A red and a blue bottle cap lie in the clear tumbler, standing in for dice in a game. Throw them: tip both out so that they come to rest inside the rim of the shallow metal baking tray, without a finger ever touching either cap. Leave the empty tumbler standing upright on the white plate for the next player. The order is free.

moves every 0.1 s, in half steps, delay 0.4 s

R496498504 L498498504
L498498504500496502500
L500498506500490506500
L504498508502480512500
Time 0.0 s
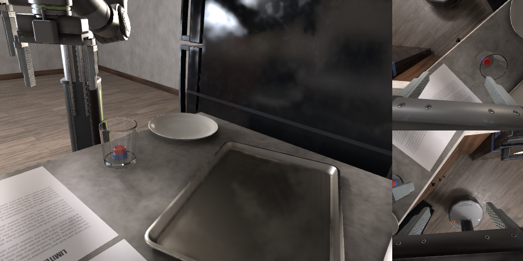C524 R394525391500600500400500496110e358497450 L436538381500600500600500504110e441510450

L510500510505468520500
L512500512507456526500
L516500514507448530500
L516502514507446534500
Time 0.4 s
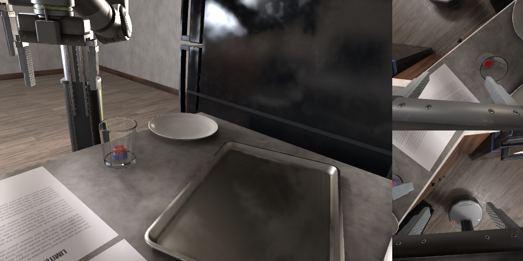C524 R393525391500600500400500496110e358497450 L436538382496600500599504510110e442510450

L516504512507446534500
L516502510507444534500
L516502510507444534500
L516504510507444534500
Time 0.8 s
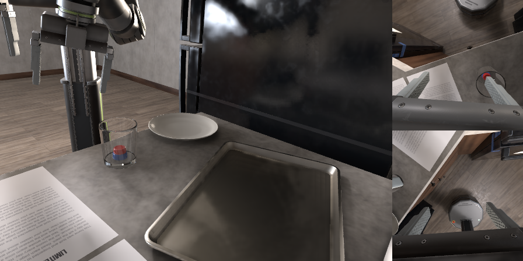C524 R394525391500600500400500496110e358497450 L440539384476597500588521543110e452510452

L516504510507444534500
L518504510507444534500
L520506507507446534500
L522506505507446534500
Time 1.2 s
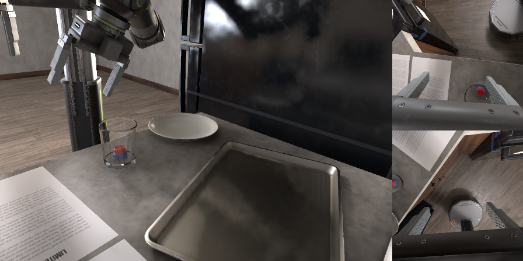C524 R394525391500600500400500496110e358497450 L444540385453588490554537576110e464512460

L522508505507444534500
L522510507507444534500
L524510507507446534500
L526510505507446534500
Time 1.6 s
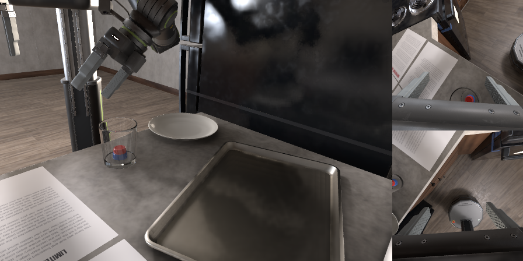C524 R394525391500600500400500496110e358497450 L448541386441577475514540590110e474516472

L528512505507444532500
L526512507507444532500
L526512507507446532500
L524512505505454530500
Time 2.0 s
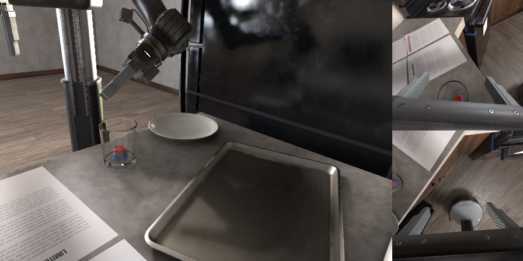C524 R394525391500600500400500496110e357497450 L455544387439561450460530586110e480521486

L520512505505462524500
L514508506504472516500
L508504504502482510500
L502500502500490506500
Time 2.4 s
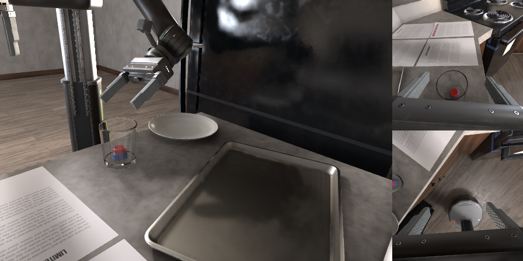C524 R394525391500600500400500496110e357497450 L460547388449552432426514566110e482525499

hold
hold
L498498502
hold
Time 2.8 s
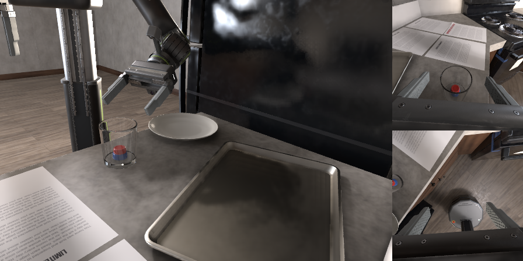C524 R394525391500600500400500496110e357497450 L464549389458547422412500547110e481527505

hold
L496496504
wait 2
L496500502
L496514496
L494532488500498498500
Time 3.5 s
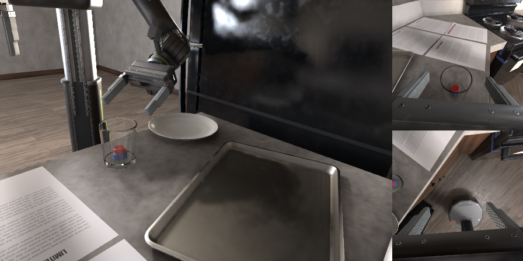C524 R394525391500600500400500496110e357497450 L464549389459547422412500547110e481527505

L487556476
L483574470
L483572472
L485558478500500500484
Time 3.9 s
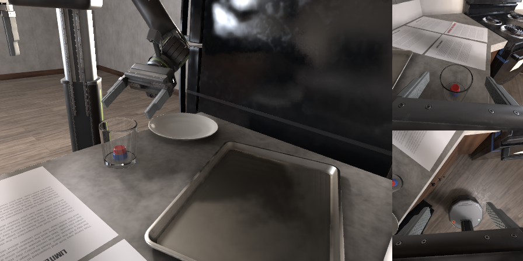C524 R394525391500600500400500496110e357497450 L464552388459547422411500546110e480528505

R498498504 L490538488
L494520494
L496510500
hold
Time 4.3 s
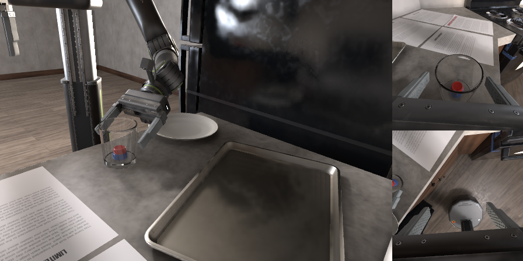C524 R393526391500600500400500496110e357497450 L461567382459547422411500546110e472532498

hold
L498496502500500500460
L498496502498500500460
L498496502498500500460
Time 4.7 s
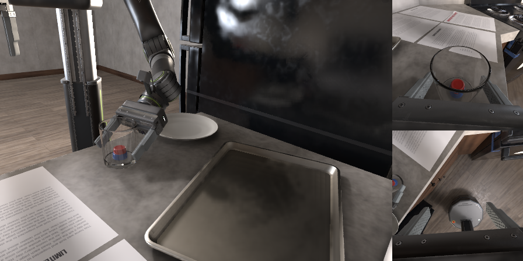C524 R394525391500600500400500496110e358497450 L460572380459547422411500546094e468532494

L498496502500500500490
L498494502500500500490
L498480502500500500490
L498462502
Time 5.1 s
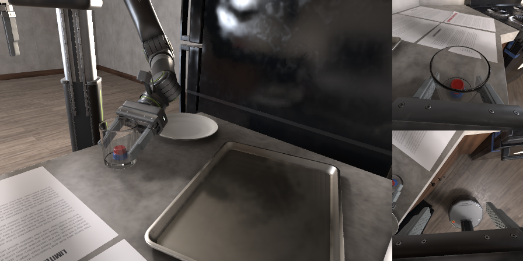C524 R394526391500600500400500496110e358497450 L460572380459547421411500546075e468532495

L496440504
L496426504
L498432504
L498448502
L496472502
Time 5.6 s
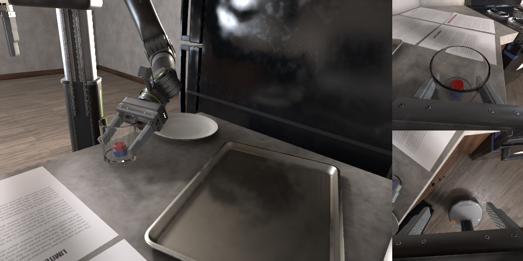C524 R394526391500600500400500496110e358497450 L460569380459547422411500546075e470532495

L496488502
hold
hold
L498496502
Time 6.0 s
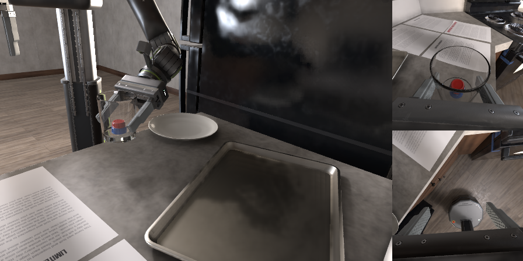C524 R394525391500600500400500496110e358497450 L460555380459547422411500546075e474530497

hold
L504496502500500496500
L516496502500502492500
L536496499500508484500
L562496496501512474500
L584496494503516464500
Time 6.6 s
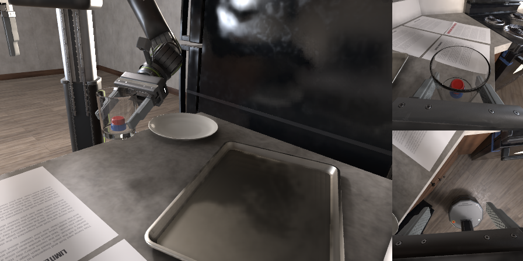C524 R394525391500600500400500496110e357497450 L460554380459547422411500546075e474530497

L600494491505518458500
L606492491505520454500
L606492491505520450500
L602492493505522448500
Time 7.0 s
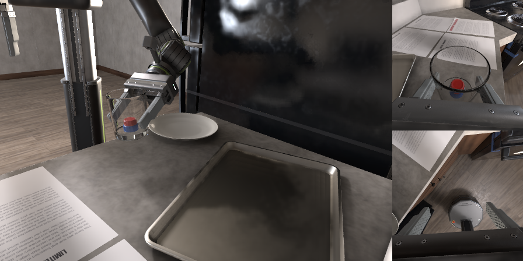C524 R394526391500600500400500496110e357497450 L469554379461552424414510551075e479526494

L600490493505522448500
L598490493505522446500
L594492493505522446500
L588496496504524444500
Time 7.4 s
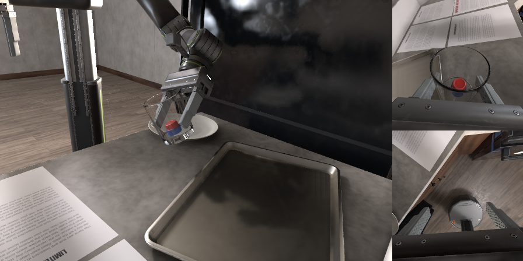C524 R394526391500600500400500496110e357497450 L492554376471567431431535563075e486515485

L584498496504524442500
L578500496506524442500
L570500496506524442500
L558500496504524442500
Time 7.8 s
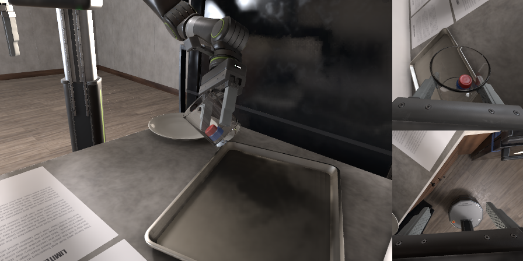C524 R394526391500600500400500496110e357497450 L514553374488577438462554575075e488505475

L550500499504524442500
L538500501505522446500
L522498501503520454500
L510496504503518460500
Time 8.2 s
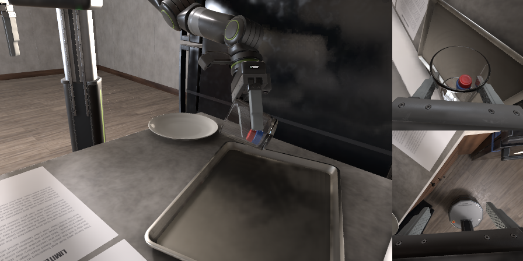C524 R394526391500600500400500496110e357497450 L533554372511580441502559581075e487497466

L504492506503516464500
L500490506501514466500
L496492506501514466500
L494494506503514466500
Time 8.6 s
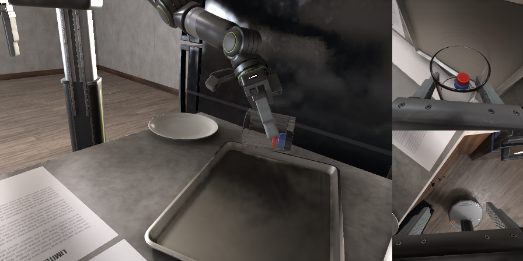C524 R394526391500600500400500496110e357497450 L543556371532574440537548579075e484497463

L496492504503514466500
L496490504501514466500
L496492504501516466500
L496492504503514468500
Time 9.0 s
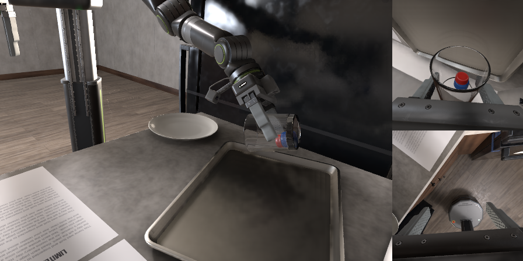C524 R394526391500600500400500496110e357497450 L545555371542566438555535575075e484503468

L496492504503512472500
L496492504501510478500
L496494504500506486500
L494494504500502492500
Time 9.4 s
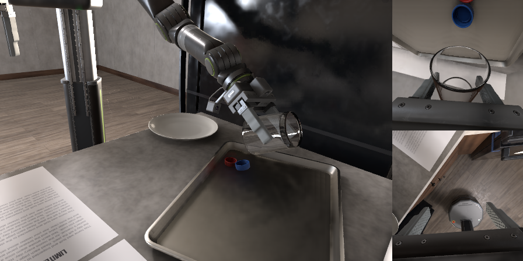C524 R394526391500600500400500496110e357497450 L545555370551554433572515568075e482508471

hold
hold
hold
hold
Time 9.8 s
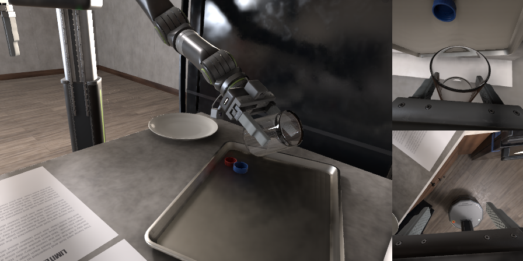C524 R394526391500600500400500496110e357497450 L545555370555546430578501562075e481510473

hold
L496490506
L496490508
L496492508
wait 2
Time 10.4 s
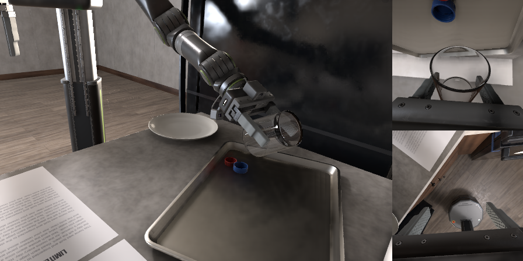C524 R394526391500600500400500496110e357497450 L545555370555546430578500562075e481511473

L496494504506504496500
L494494504512508494500
L494492506524514489500
L494490506536518483500
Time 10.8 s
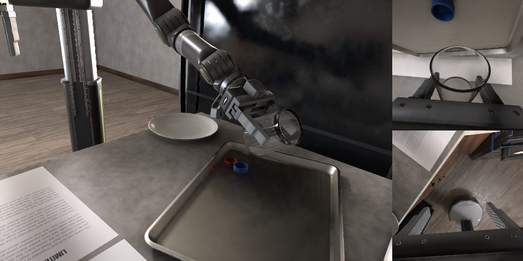C524 R394525391500600500400500496110e357497450 L545554371555546430578500562075e482511474

L492490510543522479500
L488492516549524477500
L485492522551526477500
L479492529551528477500
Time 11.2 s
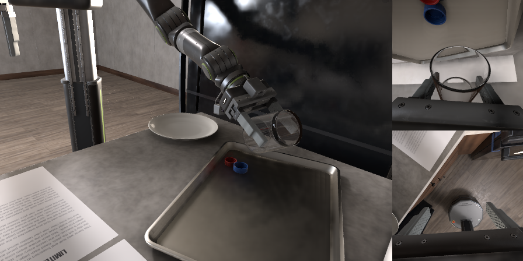C524 R394526391500600500400500496110e357497450 L544554371553552433583486555075e482510473

L473494537551528477500
L469494541551526475500
L465494547551526475500
L461496553551526477500
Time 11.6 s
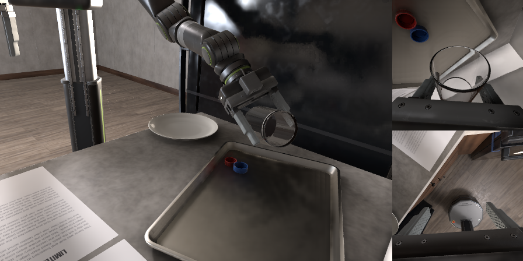C524 R394526391500600500400500496110e357497450 L542553374551566445586456527075e483507471

L458496557551526477500
L456496559551526477500
L452496563549524477500
L450496567549524477500
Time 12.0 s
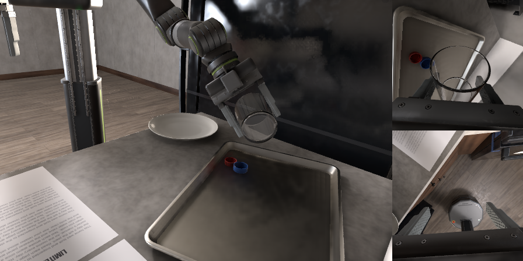C524 R394526391500600500400500496110e357497450 L536553383555575463577438488075e482510473

L448498569549526477500
L448498569549526477500
L446496572549524477500
L444496572547524477500
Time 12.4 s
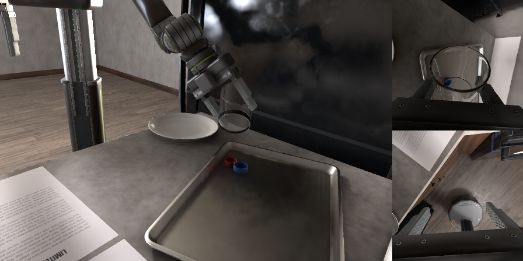C524 R394526391500600500400500496110e357497450 L526553396562576480560437450075e479517478

L444496572547524477500
L446500572549524477500
L448514569549524477500
L450530563545524477500
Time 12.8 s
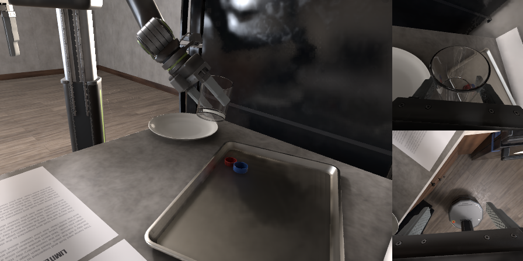C524 R394526391500600500400500496110e357497450 L517553409571570493540451422075e472526485

L457546551539520479500
L469554537530516485500
L483546520516508494500
L494532508506502498500
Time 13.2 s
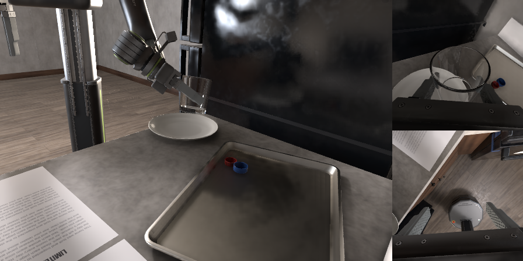C524 R394526391500600500400500496110e358497450 L504555425583556503515483403075e460536495

L498516504
hold
hold
L496494502
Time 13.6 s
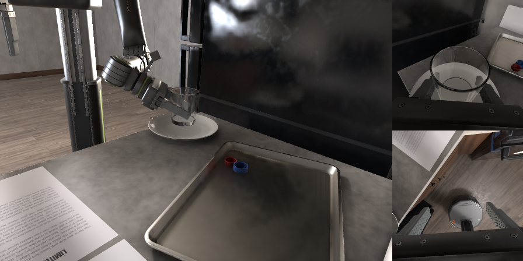C524 R393525391500600500400500496110e358497450 L499565432588547504505500400075e448542503

hold
hold
L498498500
L500498498
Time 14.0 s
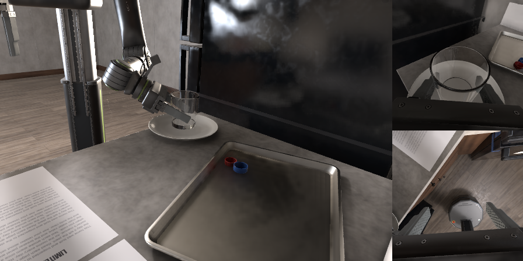C524 R394525391500600500400500496110e358497450 L499567432588547504505501400075e447542503

hold
hold
hold
L496506502
L496512502
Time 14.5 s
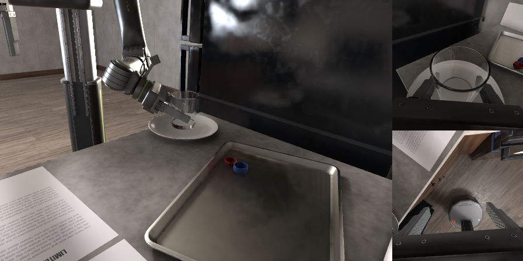C524 R394526391500600500400500496110e358497450 L499567432588547504505501400075e448542503

L498510502
L498508502500500500521
hold
hold
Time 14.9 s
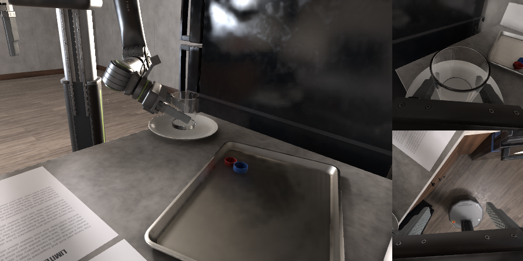C524 R394525391500600500400500496110e358497450 L499567431588547504505501400075e447542503

hold
hold
hold
L496494502500500500514
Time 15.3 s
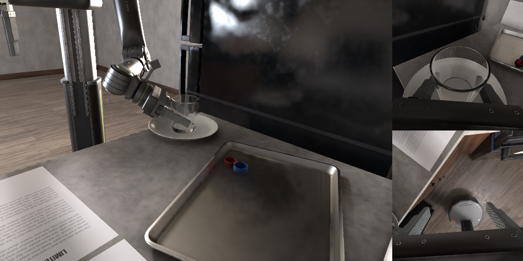C524 R394525391500600500400500496110e358497450 L499570431588547504505500400075e447542503

L482482502
L464468501
L444448500
L430432500
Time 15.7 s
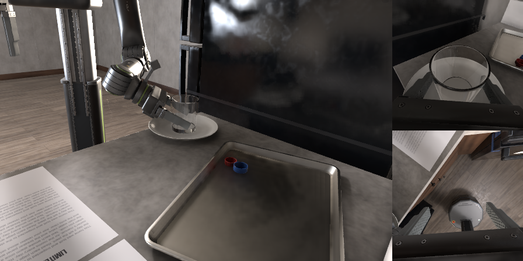C524 R394526391500600500400500496110e358497450 L499570431588547504505501400096e447542503

L424428498
L426430498
L440440500
L456456501
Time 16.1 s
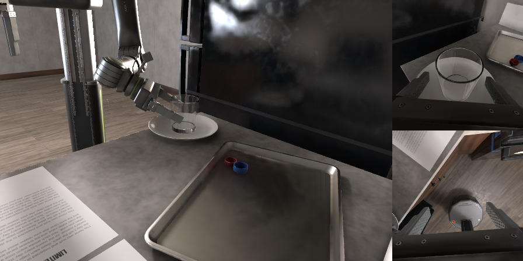C524 R394525391500600500400500496110e358497450 L492564431588548504505501400110e442543502

L476476503
hold
hold
hold
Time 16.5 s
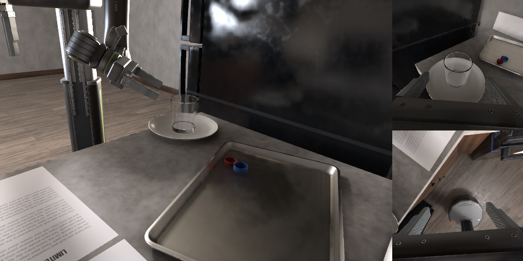C524 R393526391500600500400500496110e358497450 L477549430588548504504501400110e428543499

hold
hold
L496498500
hold
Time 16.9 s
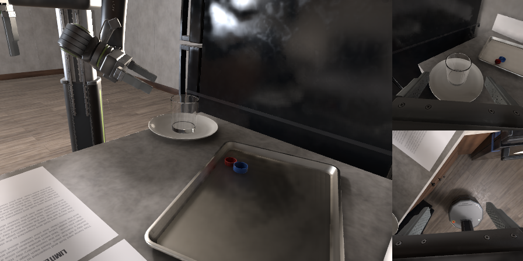C524 R394526391500600500400500496110e358497450 L474547431588547505505501400110e425543498

hold
hold
hold
hold
hold
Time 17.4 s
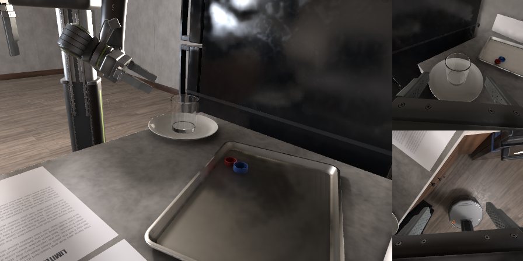C524 R394525391500600500400500496110e358497450 L474547430588547505505501400110e425543498

hold
hold
hold
hold
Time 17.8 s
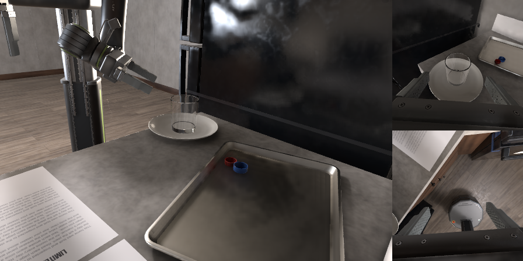C524 R394525391500600500400500496110e358497450 L474547430588547505505501400110e425543498

hold
hold
hold
hold
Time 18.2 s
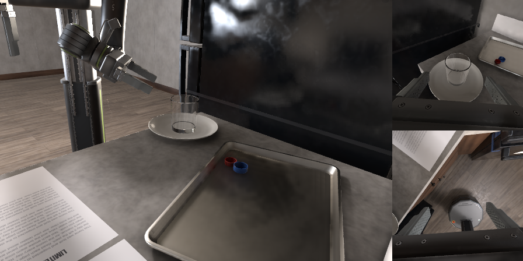C524 R394525391500600500400500496110e358497450 L474547430588547505505501400110e425543498

done
